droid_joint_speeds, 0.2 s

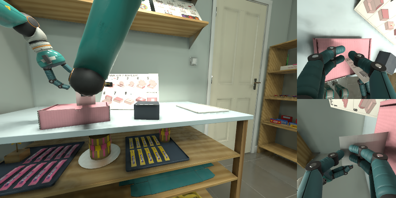R joints 153 3 -141 85 -164 62 160, 655 198 967, 90 43 1, 1 0 -100, 9, tips 0 -13 145, 12 13 146, -12 13 146. L joints 135 72 -109 66 -52 60 -60, 702 294 965, 36 -31 -88, 21 -89 40, 6, tips 0 12 145, 12 -11 146, -12 -11 147. Torso joints 363. Base. Head -8 6. Camera 184 -13 948, 98 -14 -11, -14 -99 0

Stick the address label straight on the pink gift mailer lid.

[0.03, -0.08, -0.11, -0.04, 0.01, 0.03, 0.12, 0.95, 0.000, 0.003, -0.002, 0.000, 0.005, -0.002, 0.000, -0.005, -0.002, 0.01, 0.00, 0.00, 0.00, 0.00, 0.01, 0.00, 0.94, 0.000, 0.000, 0.000, 0.000, 0.000, 0.000, 0.000, 0.000, 0.000, -0.003, 0.000, 0.000, 0.00, 0.00, 0.00]
